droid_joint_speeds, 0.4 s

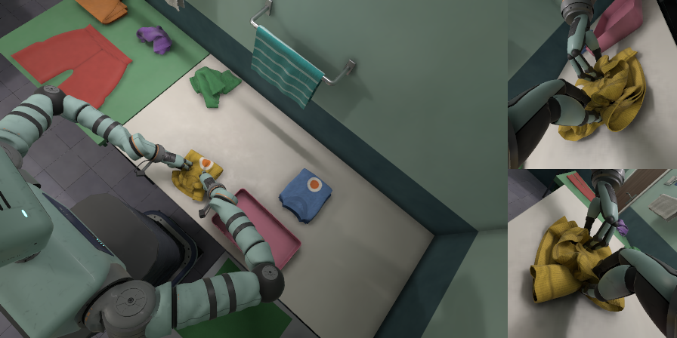R joints 68 56 -91 108 61 -18 17, 429 -67 15, 6 17 -98, 34 92 18, 3, tips 12 35 104, 17 50 105, 3 52 104. L joints 51 49 -73 117 36 -47 55, 412 38 17, 11 -14 -98, -60 78 -18, 2, tips 12 -41 104, 17 -54 105, 3 -55 104. Torso joints 225. Base. Camera 281 -307 1037, 29 13 -95, 65 -75 10

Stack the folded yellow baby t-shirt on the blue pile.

[0.03, 0.03, 0.01, 0.05, 0.02, -0.03, 0.03, 1.00, 0.000, 0.000, 0.000, 0.000, 0.000, 0.000, 0.000, 0.000, 0.000, 0.03, 0.03, 0.01, 0.06, 0.04, -0.04, 0.02, 1.00, 0.000, 0.000, 0.000, 0.000, 0.000, 0.000, 0.000, 0.000, 0.000, 0.000, 0.000, 0.000, 0.000]
